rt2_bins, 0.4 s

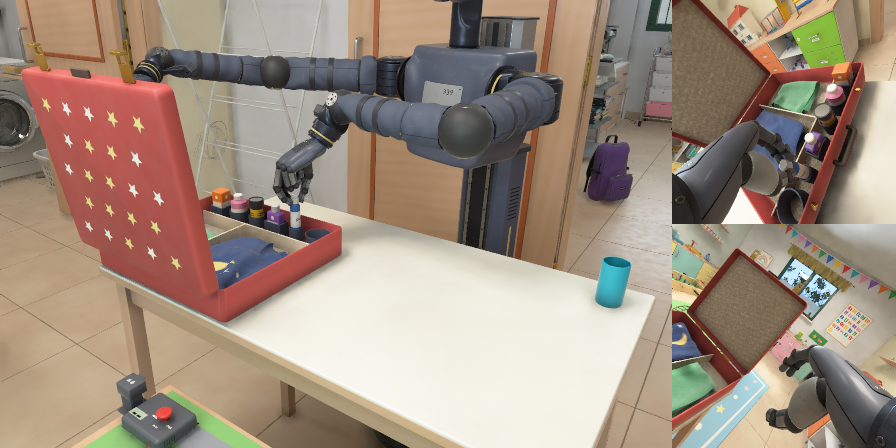R 755 -375 262, 38 31 -87, 68 55 49, 57, tips 15 11 125, 23 82 125, 7 83 125, -10 41 66, -21 39 59. L 515 -44 122, 0 0 -100, -95 31 0, 9, tips 15 -34 124, 24 -57 125, 6 -60 125, -10 -43 56, -22 -41 51. Base. Camera 1120 927 533, -55 -74 -38, -80 60 0

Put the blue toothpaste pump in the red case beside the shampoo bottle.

0 128 128 128 128 128 128 104 128 128 128 128 128 128 128 128 128 128 128 128 128 128 128 128 128 120 128 128 128 255 128 128 128 128 128 128 128 128 128 128 128 128 128 128 128 128 128 128
